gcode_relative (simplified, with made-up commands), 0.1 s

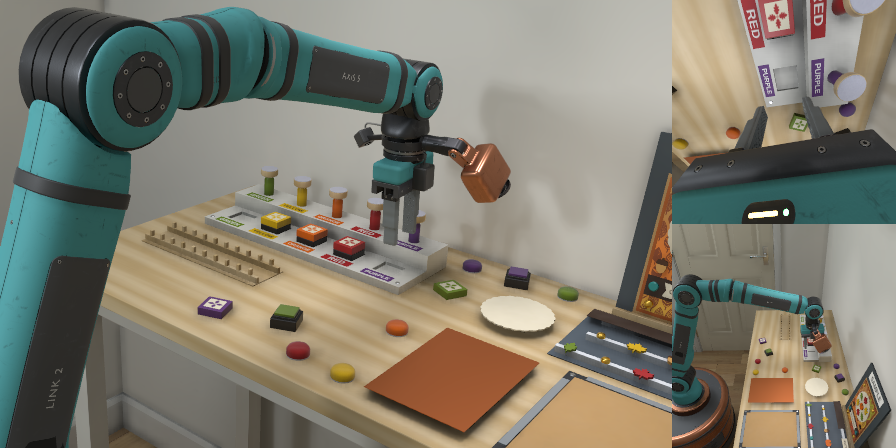R 803 -49 887, 1 -3 -100, 100 3 1, 50. Base. Camera -275 -630 1380, 78 51 -37, 56 -83 5

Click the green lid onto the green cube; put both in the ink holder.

G91 G1 X5.2 Y-19.7 Z-7.1 A-0.1 B0.0 C-6.6 S50.1
